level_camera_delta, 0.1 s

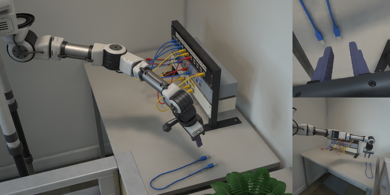R 152 1006 1109, 28 95 15, -44 -1 90, 28. Base. Camera 1111, -2 58 81, 100 4 0

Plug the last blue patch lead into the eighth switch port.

R507521492500500499500 B500500500
